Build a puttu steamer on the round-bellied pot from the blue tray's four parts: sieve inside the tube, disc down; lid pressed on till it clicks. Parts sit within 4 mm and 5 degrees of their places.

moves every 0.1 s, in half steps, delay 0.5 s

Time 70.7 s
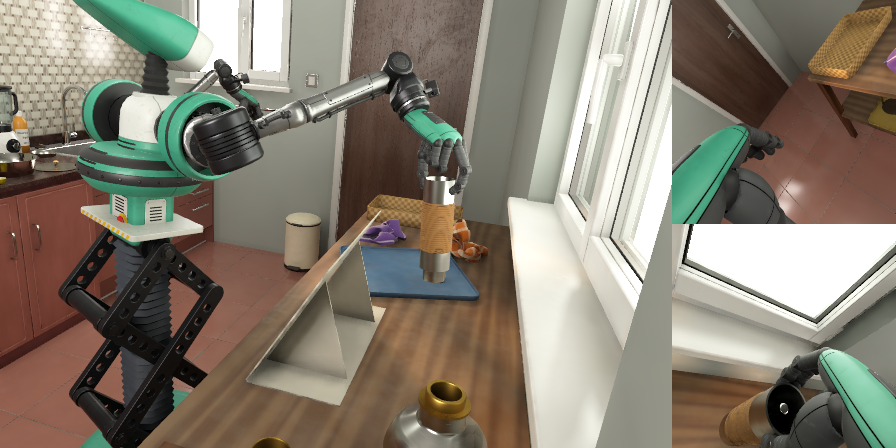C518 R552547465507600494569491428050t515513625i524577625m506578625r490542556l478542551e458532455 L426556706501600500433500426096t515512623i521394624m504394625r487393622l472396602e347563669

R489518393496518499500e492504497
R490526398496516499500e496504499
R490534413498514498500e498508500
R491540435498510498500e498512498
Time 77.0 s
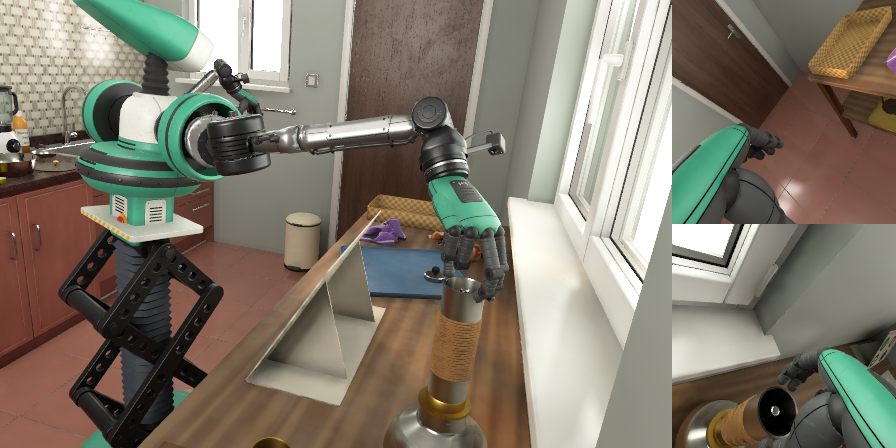C518 R550562401500600499539500408059t515510625i524583626m506583626r490542560l479540554e464533457 L426556706501600500433500426096t515512623i521394624m504394625r487393622l472396602e348563669

R520516610502484500500t500502500i500499500m500499500r500500501e493508497
R520520610502482502500t500501500e502508500
R520522610502480502500e506506501
R519526608502480500500e510508503
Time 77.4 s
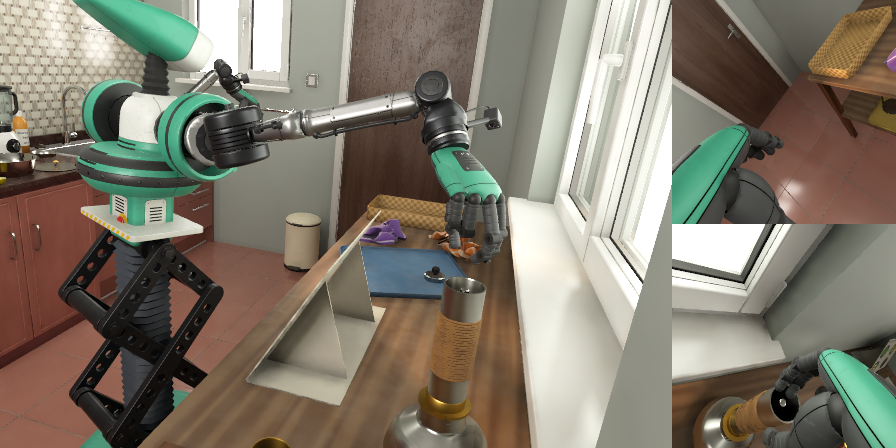C518 R552556413499600499544499410040t515519624i524574625m506574625r490540566l479539559e462531457 L426556706501600500433500426096t515512623i521394624m504394625r487393622l472396602e347563669

R519528608500480500500e513510504
R519530608500478500500
R519532606502476502500
R521532604502476502500
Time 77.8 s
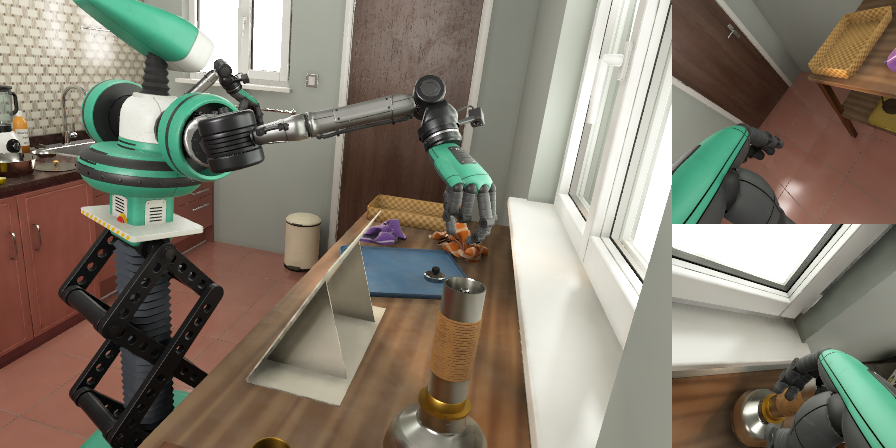C518 R556558437500600499555499416033t515523624i524570625m506571625r490540566l479539559e460533456 L426556706501600500433500426096t515512623i521394624m504394625r487393622l472396602e348563669

R521534604502476500500
R519536604502476500500e533512516
R519538604502476500500e537514519
R521538602500474500500e540510523
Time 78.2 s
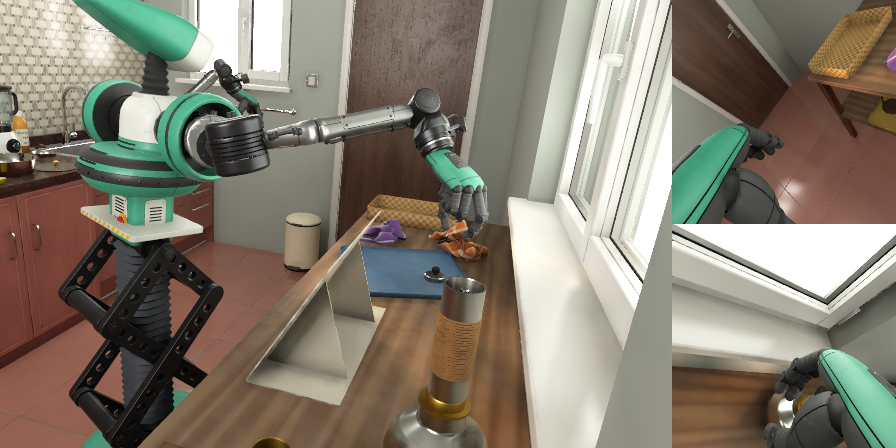C518 R561565463500600499569499427033t515523624i523570625m506571625r490540566l479539559e465534458 L426556706501600500433500426096t515512623i521394624m504394625r487393622l472396602e348563669

R521540602500474500500e542512526
R519540602502476500500
R519540602502476498500
R520544600500474498500
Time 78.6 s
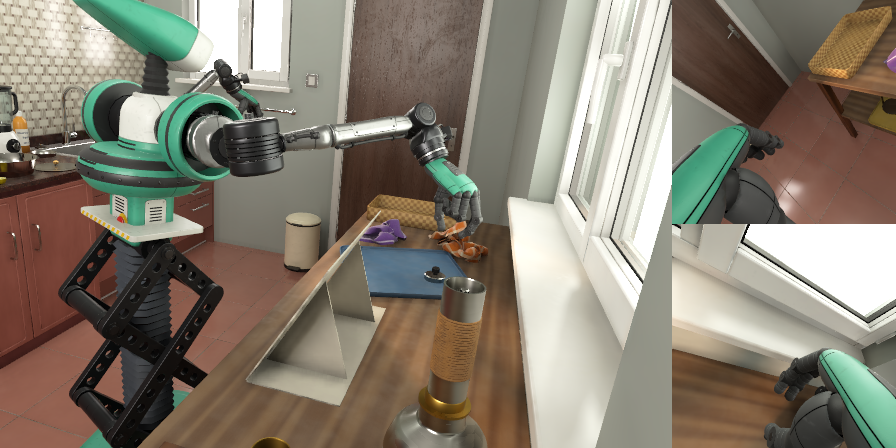C518 R566573486500600500581500441033t515523624i523570625m506571625r490540566l479539559e472536461 L426556706501600500433500426096t515512623i521394624m504394625r487393622l472396602e347563669

R520544600500474500500
R520544600500476500500
R520546598502476500500
R518548598502478500500
